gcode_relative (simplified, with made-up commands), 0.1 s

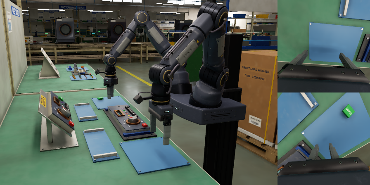R 461 -283 886, 0 0 -100, -54 -84 -1, 35. L 439 435 920, 0 0 -100, 1 -100 0, 110. Base. Camera 795 1245 1302, -31 -92 -24, -95 32 1

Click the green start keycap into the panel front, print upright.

T1 G91 G1 X8.2 Y-28.0 Z-0.5 A-0.1 B-0.2 C8.6 S34.6
T2 G91 G1 X0.0 Y-0.3 Z0.1 A0.0 B0.0 C0.0 S110.0
